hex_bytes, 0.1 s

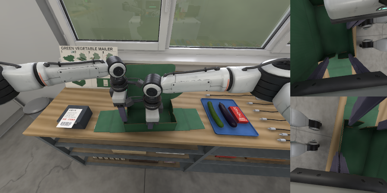R 25 477 271, 0 100 0, -2 0 100, 3. L -102 447 335, 0 100 0, 2 0 -100, 83. Base. Head 0 45. Camera 539, 0 71 71, 100 0 0

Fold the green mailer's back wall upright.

8028077EF800800800FFF800800800800800800599800800800800800
